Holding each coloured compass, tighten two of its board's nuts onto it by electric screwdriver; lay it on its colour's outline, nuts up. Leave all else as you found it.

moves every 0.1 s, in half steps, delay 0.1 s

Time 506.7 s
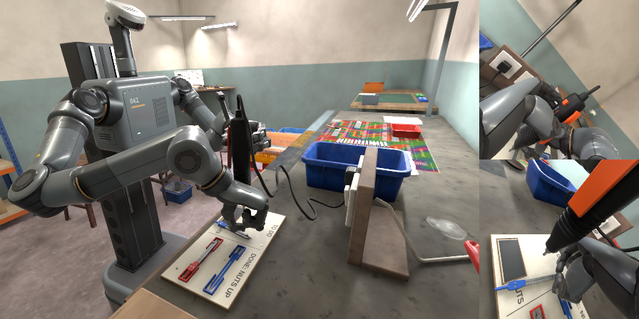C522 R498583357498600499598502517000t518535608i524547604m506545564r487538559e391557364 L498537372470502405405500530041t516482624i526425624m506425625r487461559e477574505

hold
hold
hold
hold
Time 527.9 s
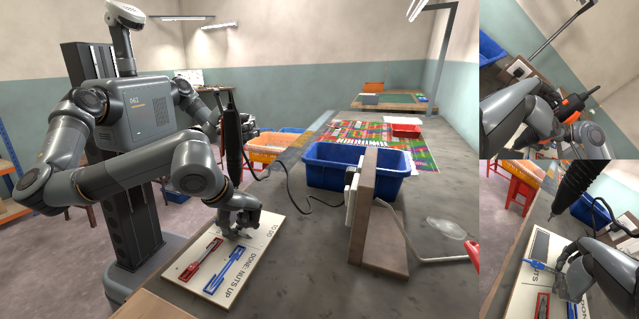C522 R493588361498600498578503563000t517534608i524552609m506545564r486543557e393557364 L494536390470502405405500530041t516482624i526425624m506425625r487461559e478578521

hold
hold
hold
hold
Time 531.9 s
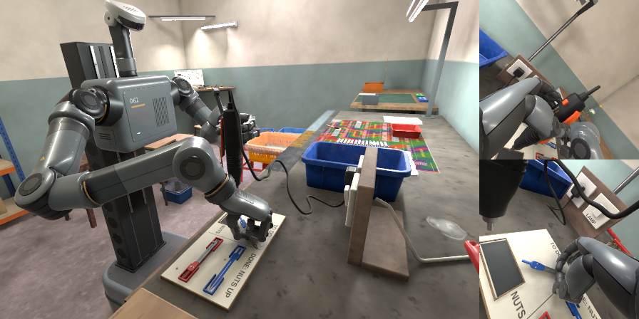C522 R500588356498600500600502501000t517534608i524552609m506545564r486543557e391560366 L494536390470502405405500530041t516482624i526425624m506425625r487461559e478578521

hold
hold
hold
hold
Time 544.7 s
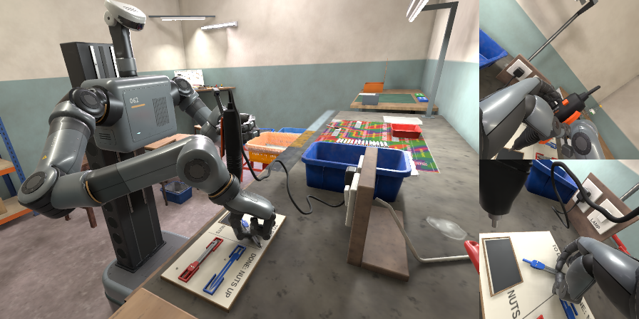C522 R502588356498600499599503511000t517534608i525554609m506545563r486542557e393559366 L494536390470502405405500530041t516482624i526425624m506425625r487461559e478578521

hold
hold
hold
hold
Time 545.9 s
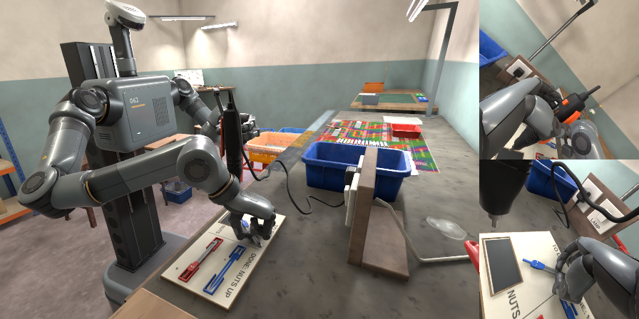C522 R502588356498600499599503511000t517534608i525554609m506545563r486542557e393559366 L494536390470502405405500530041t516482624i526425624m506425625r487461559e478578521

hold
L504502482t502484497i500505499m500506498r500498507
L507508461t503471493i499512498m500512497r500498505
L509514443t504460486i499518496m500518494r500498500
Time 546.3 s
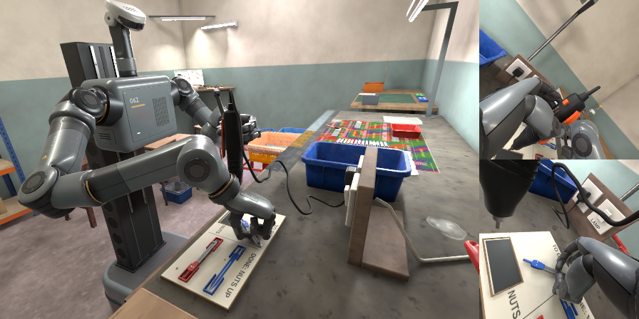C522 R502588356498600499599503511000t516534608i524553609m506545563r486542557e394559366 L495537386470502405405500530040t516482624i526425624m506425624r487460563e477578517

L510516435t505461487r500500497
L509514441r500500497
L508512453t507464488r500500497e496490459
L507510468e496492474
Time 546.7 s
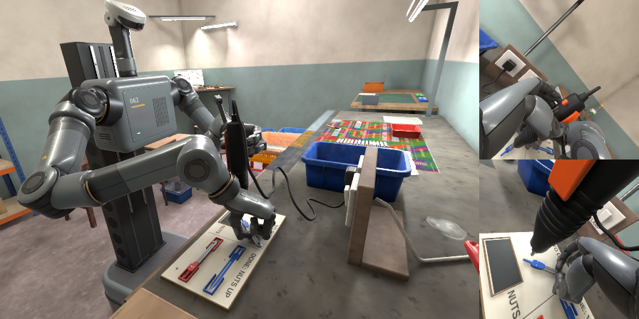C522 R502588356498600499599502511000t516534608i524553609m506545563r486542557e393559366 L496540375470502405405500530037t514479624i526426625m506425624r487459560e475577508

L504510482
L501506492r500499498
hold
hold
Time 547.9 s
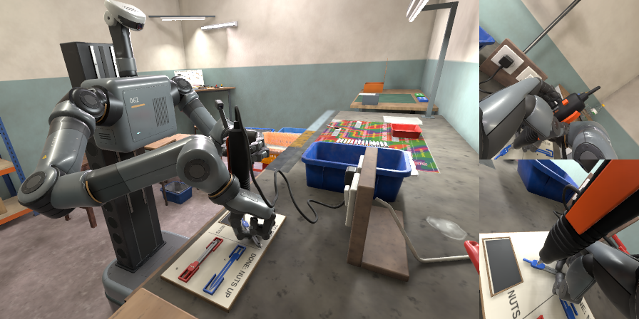C522 R502588356498600499599502511000t517534608i524553609m506545563r487540557e393559366 L497542371470502405405500530037t515479624i526426625m506425624r487458557e474576504

Rr500499501
hold
hold
Lt508464488i498518496r500499500
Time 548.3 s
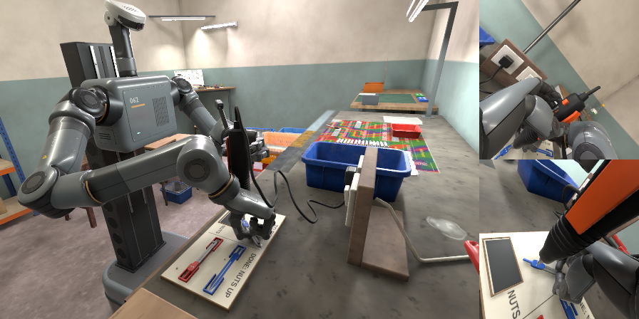C522 R502588356498600499599502511000t517534608i524553609m506545563r487539558e393559366 L497542371470502405405500530037t515479624i526426625m506425624r487458557e474576504

hold
hold
hold
hold
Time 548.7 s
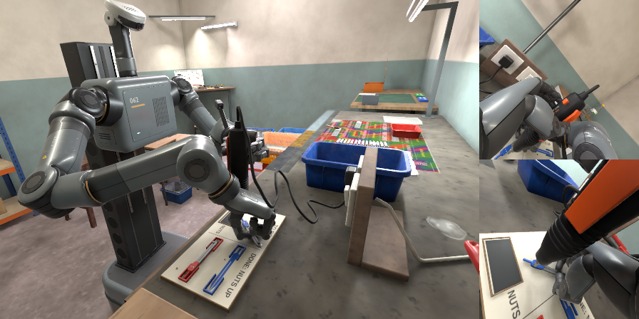C522 R502588356498600499599502511000t517534608i524553609m506545563r487539558e393559366 L497542371470502405405500530037t517480624i526425625m506426624r486457557e474576504

Lr500503501
hold
Lr500503502
Lr500503502
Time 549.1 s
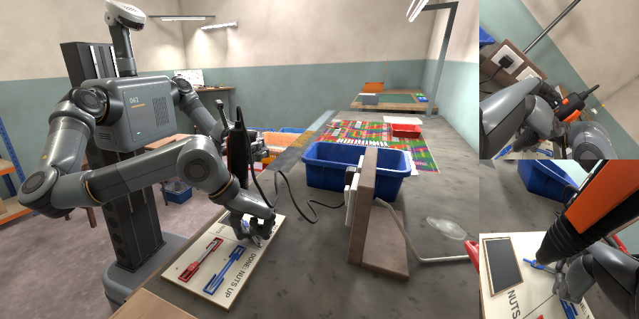C522 R502588356498600499599502511000t517534608i524553609m506545563r487539558e393559366 L497542371470502405405500530037t517480624i526425625m506426624r487461558e474576504

hold
hold
hold
hold
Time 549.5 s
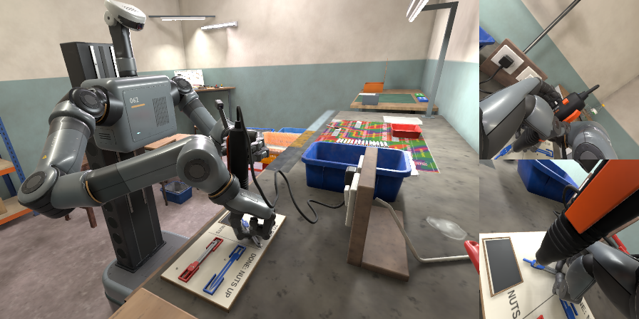C522 R502588356498600499599502511000t517534608i524553609m506545563r487539558e393559366 L497542371470502405405500530037t517480624i526425625m506426624r487463560e474576504

hold
hold
hold
hold
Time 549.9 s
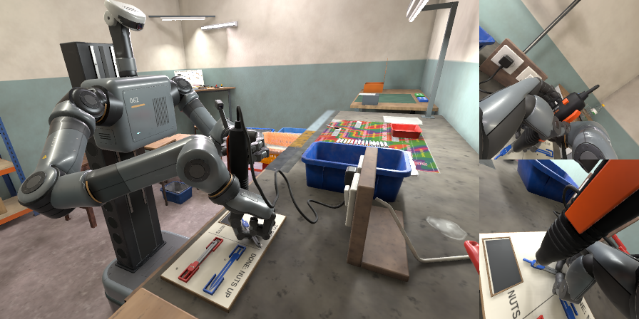C522 R502588356498600499599502511000t517534608i524553609m506545563r487539558e393559366 L497542371470502405405500530037t517480624i526425625m506426624r487463560e474576504

hold
hold
hold
hold
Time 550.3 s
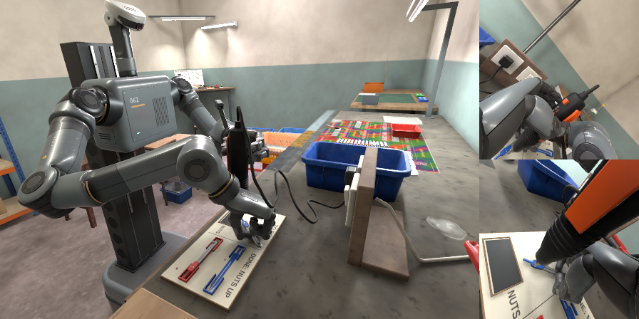C522 R502588356498600499599502511000t517534608i524553609m506545563r487539558e393559366 L497542371470502405405500530037t517480624i526425625m506426624r487463560e474576504

hold
hold
hold
hold
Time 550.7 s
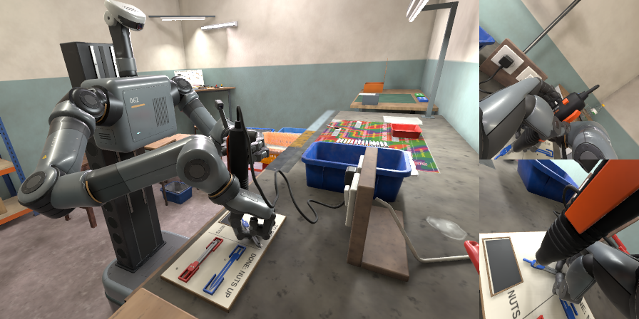C522 R502588356498600499599502511000t517534608i524553609m506545563r487539558e393559366 L497542371470502405405500530037t517480624i526425625m506426624r487463560e474576504

hold
hold
hold
L506498503498500500500
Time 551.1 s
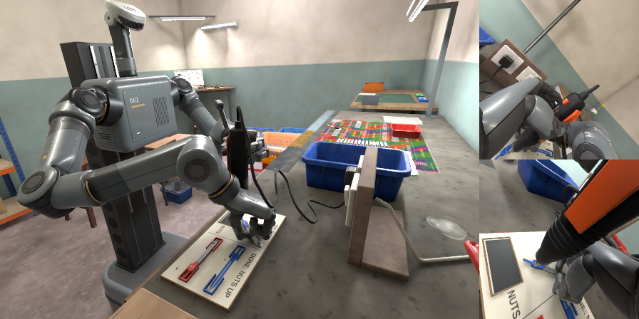C522 R502588356498600499599502511000t517534608i524553609m506545563r487539558e393559366 L497542371470502405405500530037t517480624i526425625m506426624r487463560e474576504

L512500503494500499500
L510502503
L504504502
hold
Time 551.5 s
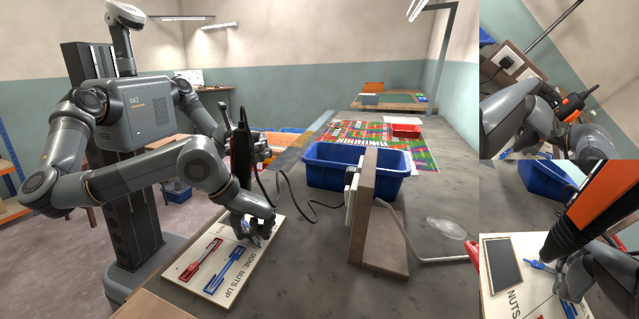C522 R502588356498600499599503511000t517534608i524553609m506545563r487539558e393559366 L499543371470500405405501530037t517480624i526425625m506426624r487463560e473577504

hold
hold
hold
hold
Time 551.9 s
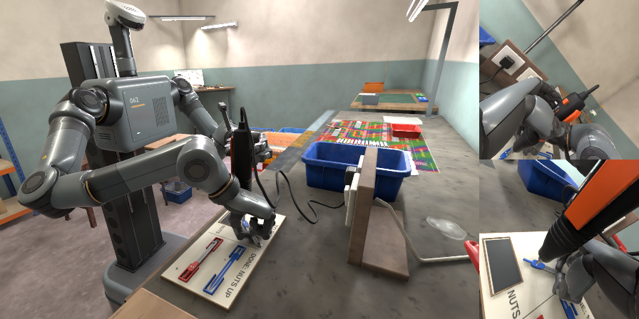C522 R502588356498600499599502511000t517534608i524553609m506545563r487539558e393559366 L499543372470500405405501530037t517480624i526425625m506426624r487463560e473578505

hold
hold
hold
hold
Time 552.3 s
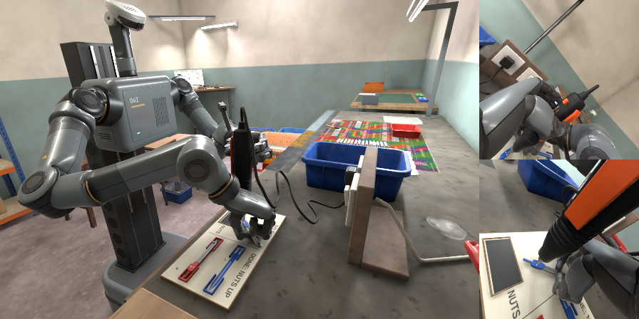C522 R502588356498600499599502511000t517534608i524553609m506545563r487539558e393559366 L499543372470500405405501530037t517480624i526425625m506426624r487463560e473577505

hold
hold
hold
hold
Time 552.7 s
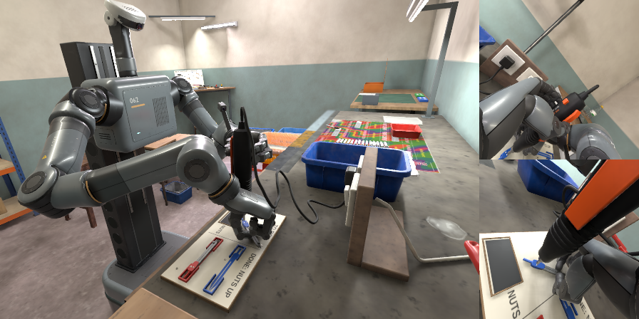C522 R502588356498600499599502511000t517534608i524553609m506545563r487539558e393559366 L499543372470500405405501530037t517480624i526425625m506426624r487463560e473577505

hold
hold
hold
L500500498
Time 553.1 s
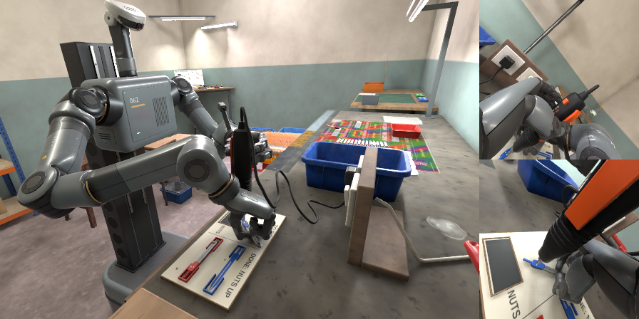C522 R502588356498600499599502511000t517534608i524553609m506545563r487539558e393559366 L499543372470500405405501530037t517480624i526425625m506426624r487463560e473577505

L498502498
L498502498
hold
hold
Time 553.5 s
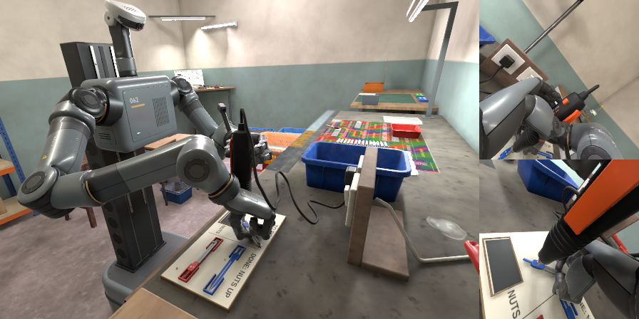C522 R502588356498600499599502511000t517534608i524553609m506545563r487539558e393559366 L499544371470500405405501530037t517480624i526425625m506426624r487463560e472578504

hold
hold
hold
hold
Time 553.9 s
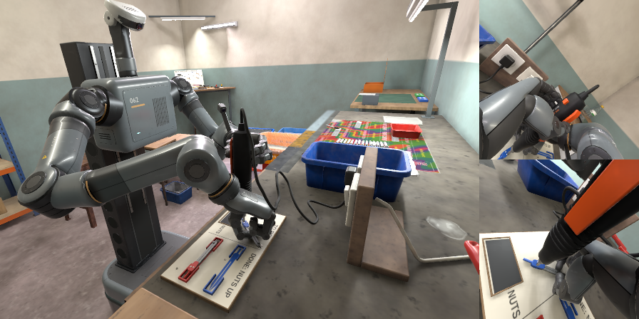C522 R502588356498600499599502511000t517534608i524553609m506545563r487539558e393559366 L499544371470500405405500530037t517480624i526425625m506426624r487463560e472578504

hold
hold
hold
hold
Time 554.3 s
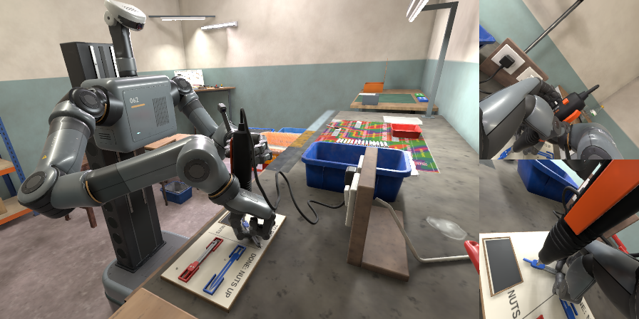C522 R502588356498600499599502511000t517534608i524553609m506545563r487539558e393559366 L499544371470500405405501530037t517480624i526425625m506426624r487463560e472578504

hold
hold
hold
hold
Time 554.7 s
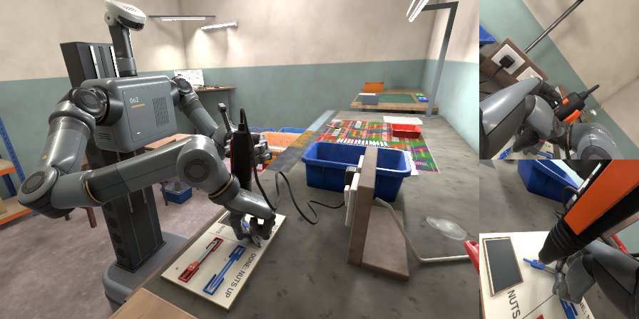C522 R502588356498600499599502511000t517534608i524553609m506545563r487539558e393559366 L499544371470500405405501530037t517480624i526425625m506426624r487463560e472578504

hold
hold
hold
hold
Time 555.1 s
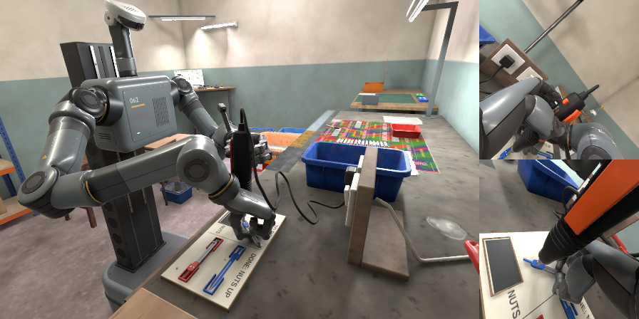C522 R502588356498600499599502511000t517534608i524553609m506545563r487539558e393559366 L499544371470500405405501530037t517480624i526425625m506426624r487463560e472578504

L500500500
hold
L500502502
R500500500 L500496502
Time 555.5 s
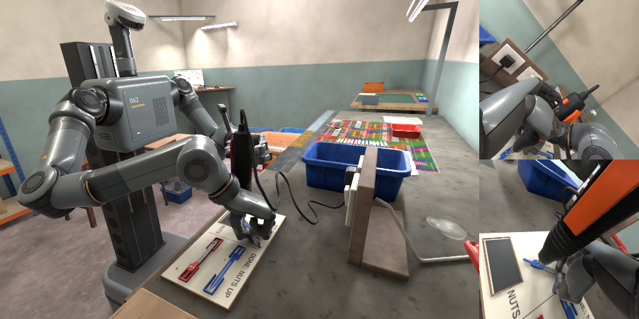C522 R502588356498600499599502511000t517534608i524553609m506545563r487539558e393559366 L499544371470500405405501530037t517480624i526425625m506426624r487463560e472578504

L500496500
hold
hold
hold
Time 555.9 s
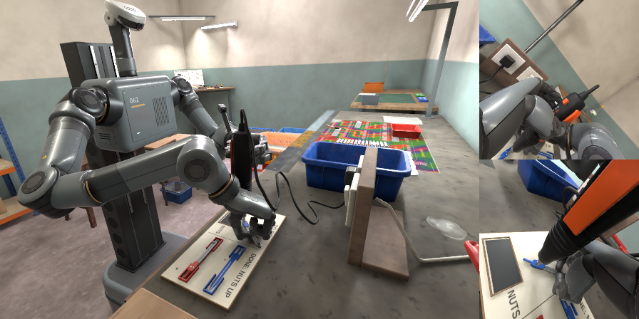C522 R502588356498600499599503511000t517534608i524553609m506545563r487539558e394559366 L499544371470500405405501530037t517480624i526425625m506426624r487463560e472578504

hold
hold
hold
hold
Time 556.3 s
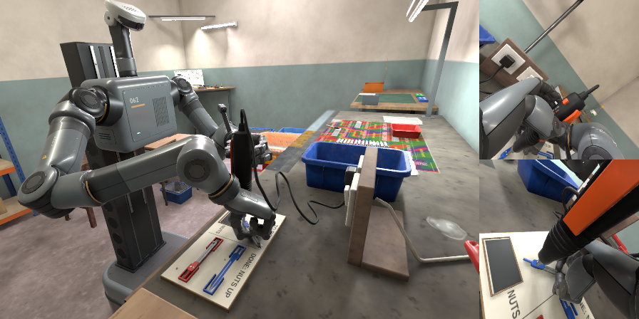C522 R502588356498600499599503511000t517534608i524553609m506545563r487539558e394559366 L499544371470500405405500530037t517480624i526425625m506426624r487463560e472578504

hold
hold
hold
hold
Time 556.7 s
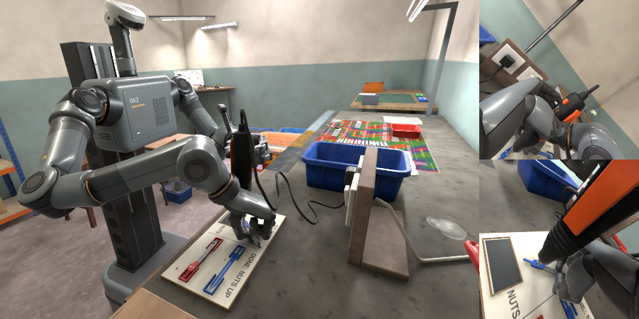C522 R502588356498600499599503511000t517534608i524553609m506545563r487539558e394559366 L499544371470500405405500530037t517480624i526425625m506426624r487463560e472578504

hold
hold
hold
hold
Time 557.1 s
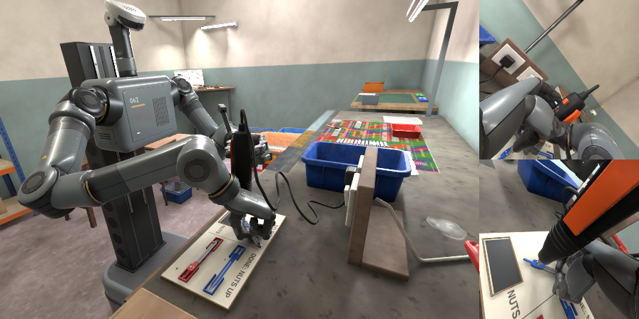C522 R502588356498600499599503511000t517534608i524553609m506545563r487539558e394559366 L499544371470500405405500530037t517480624i526425625m506426624r487463560e472578504

hold
hold
hold
L500498502
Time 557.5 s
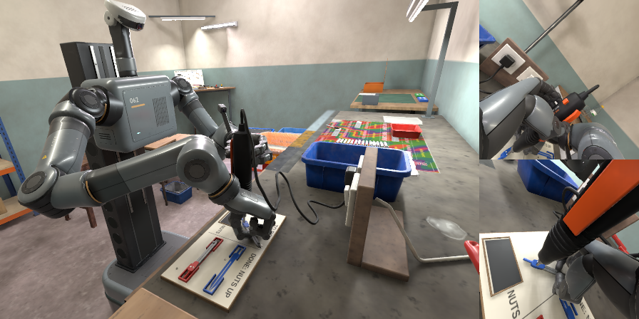C522 R502588356498600499599503511000t517534608i524553609m506545563r487539558e394559366 L499544371470500405405500530037t517480624i526425625m506426624r487463560e472578504

hold
hold
hold
hold
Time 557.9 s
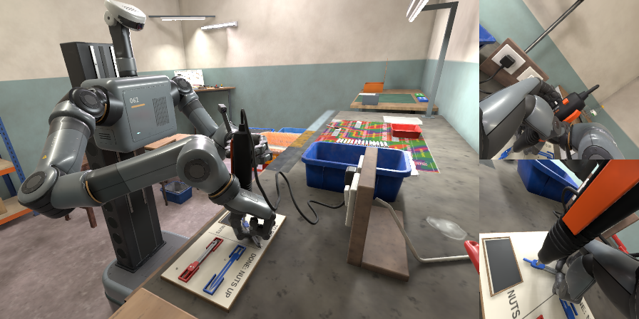C522 R502588356498600499599503511000t517534608i524553609m506545563r487539558e394559366 L499544371470500405405500530037t517480624i526425625m506426624r487463560e472578504

hold
hold
hold
hold
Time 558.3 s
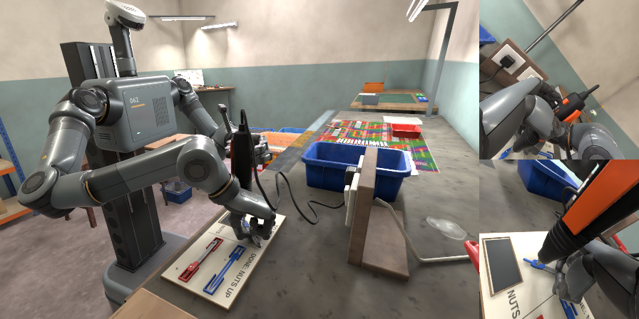C522 R502588356498600499599503511000t517534608i524553609m506545563r487539558e394559366 L499544371470500405405500530037t517480624i526425625m506426624r487463560e472578504

L502498500
hold
L500496502
hold
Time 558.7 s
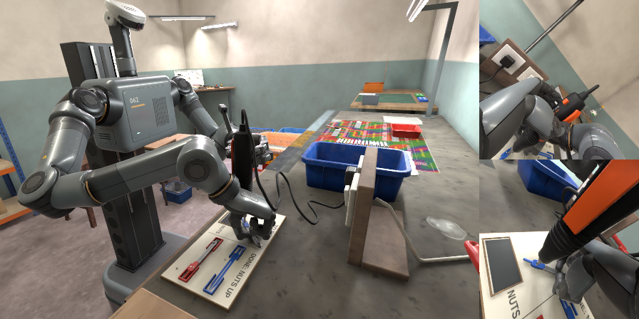C522 R502588356498600499599503511000t517534608i524553609m506545563r487539558e394559366 L499544371470500405405500530037t517480624i526425625m506426624r487463560e472578504

hold
hold
hold
hold
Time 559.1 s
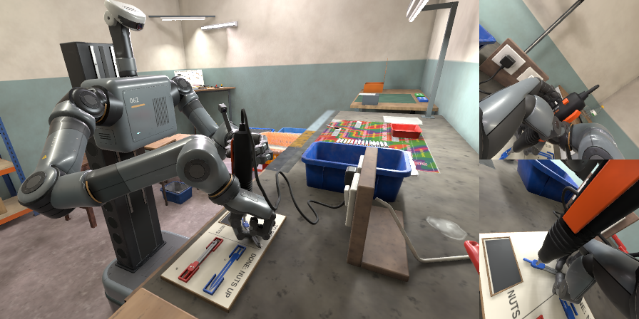C522 R502588356498600499599503511000t517534608i524553609m506545563r487539558e394559366 L499544371470500405405501530037t517480624i526425625m506426624r487463560e472578504

hold
L500498500
hold
hold
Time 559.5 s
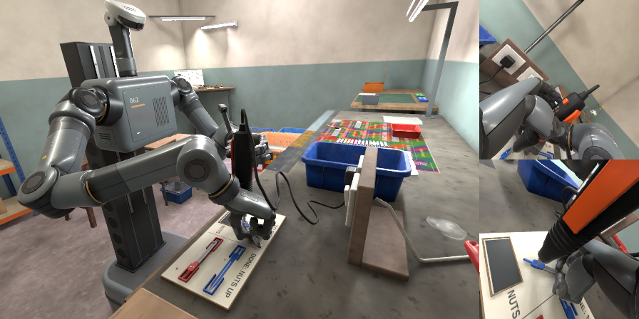C522 R502588356498600499599502511000t517534608i524553609m506545563r487539558e394559366 L499544371470500405405500530037t517480624i526425625m506426624r487463560e472578504

L498498500
L498500500
hold
L500496500
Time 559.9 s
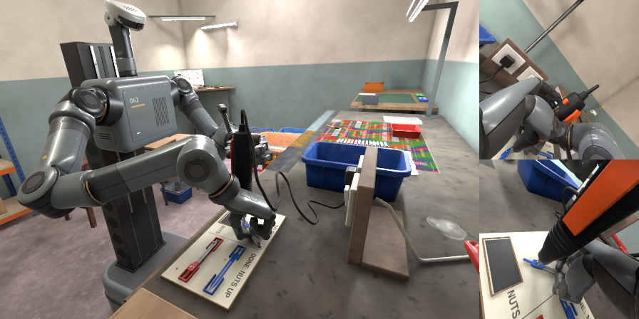C522 R502588356498600499599502511000t517534608i524553609m506545563r487539558e394559366 L499544371470500405405501530037t517480624i526425625m506426624r487463560e472578504

L500496502
hold
hold
hold
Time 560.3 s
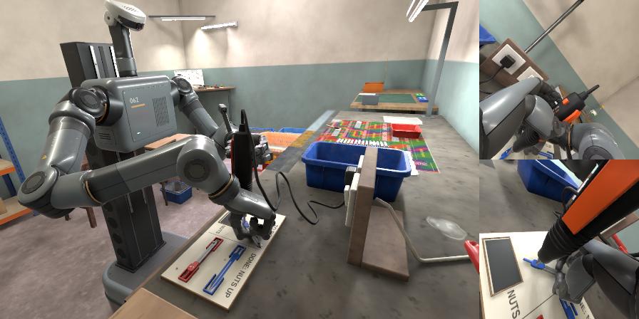C522 R502588356498600499599503511000t517534608i524553609m506545563r487539558e394559366 L499544371470500405405500530037t517480624i526425625m506426624r487463560e472578504

hold
hold
hold
hold
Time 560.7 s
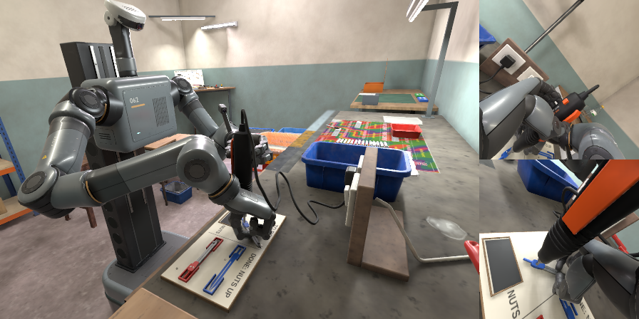C522 R502588356498600499599503511000t517534608i524553609m506545563r487539558e394559366 L499544371470500405405500530037t517480624i526425625m506426624r487463560e472578504

hold
hold
hold
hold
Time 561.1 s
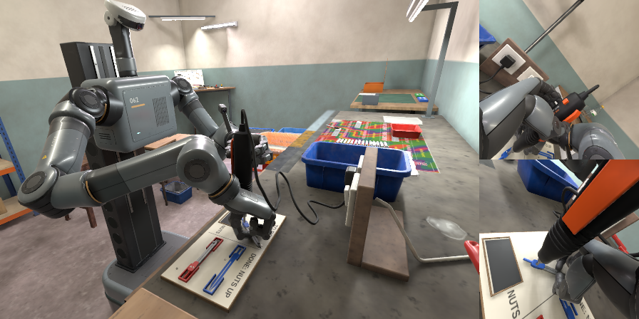C522 R502588356498600499599503511000t517534608i524553609m506545563r487539558e394559366 L499544371470500405405500530037t517480624i526425625m506426624r487463560e472578504

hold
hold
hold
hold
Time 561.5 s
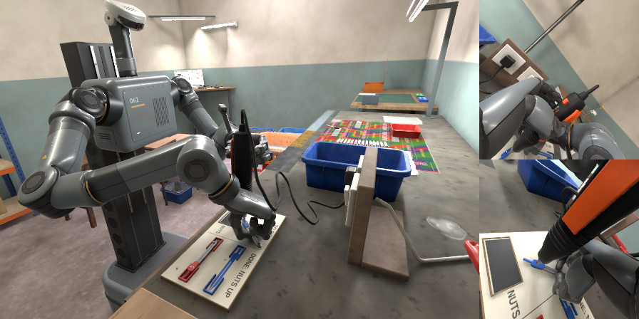C522 R502588356498600499599503511000t517534608i524553609m506545563r487539558e394559366 L499544371470500405405500530037t517480624i526425625m506426624r487463560e472578504

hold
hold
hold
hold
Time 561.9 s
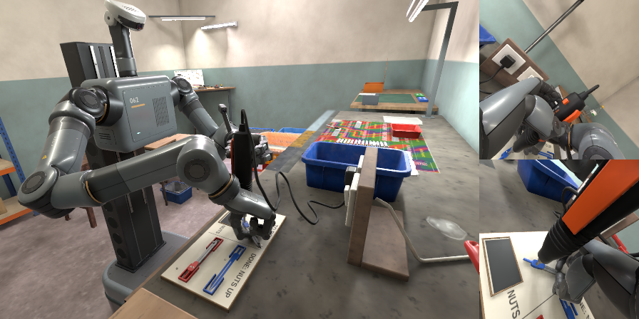C522 R502588356498600499599503511000t517534608i524553609m506545563r487539558e394559366 L499544371470500405405500530037t517480624i526425625m506426624r487463560e472578504

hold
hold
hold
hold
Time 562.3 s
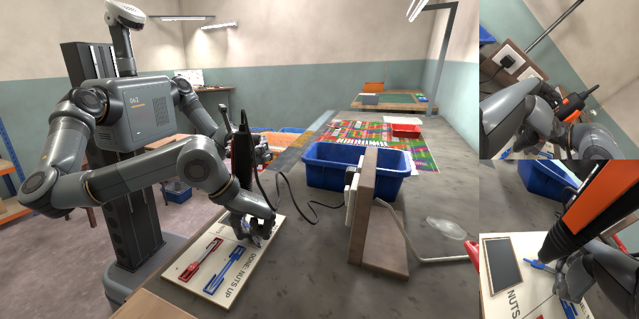C522 R502588356498600499599503511000t517534608i524553609m506545563r487539558e394559366 L499544371470500405405500530037t517480624i526425625m506426624r487463560e472578504

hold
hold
L500498500
hold
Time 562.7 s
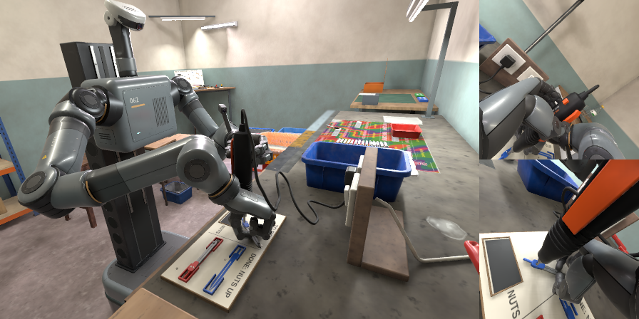C522 R502588356498600499599503511000t517534608i524553609m506545563r487539558e394559366 L499544371470500405405500530037t517480624i526425625m506426624r487463560e472578504

hold
hold
hold
hold
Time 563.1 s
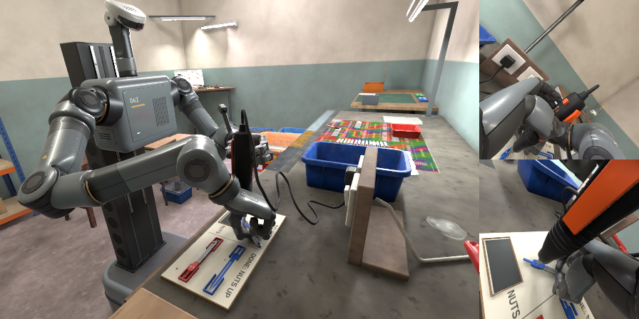C522 R502588356498600499599503511000t517534608i524553609m506545563r487539558e394559366 L499544371470500405405500530037t517480624i526425625m506426624r487463560e472578504

hold
hold
L498498500
hold
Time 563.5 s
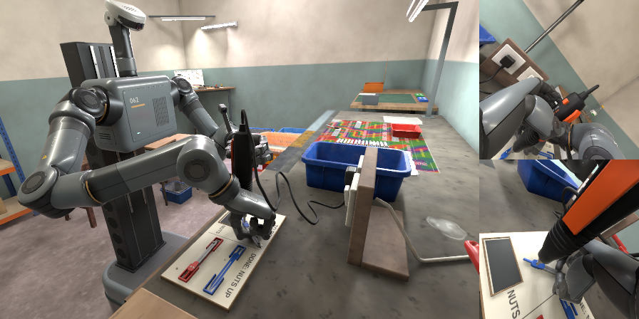C522 R502588356498600499599503511000t517534608i524553609m506545563r487539558e394559366 L499544371470500405405501530037t517480624i526425625m506426624r487463560e472578504

hold
hold
hold
hold
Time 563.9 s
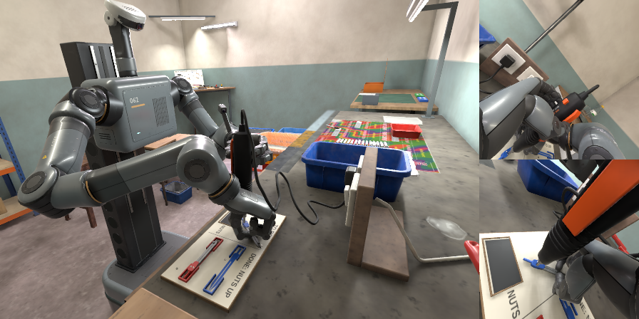C522 R502588356498600499599503511000t517534608i524553609m506545563r487539558e394559366 L499544371470500405405500530037t517480624i526425625m506426624r487463560e472578504

hold
hold
hold
hold
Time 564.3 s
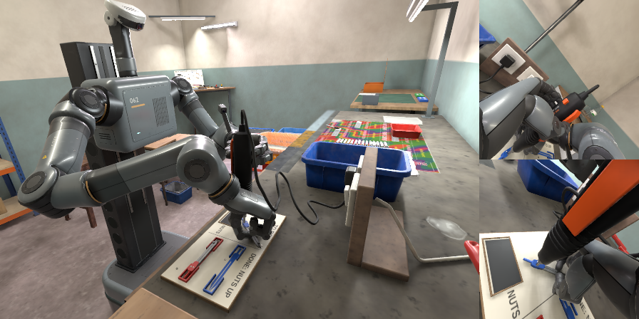C522 R502588356498600499599503511000t517534608i524553609m506545563r487539558e394559366 L499544371470500405405500530037t517480624i526425625m506426624r487463560e472578504

L500498500
L500500500
hold
hold
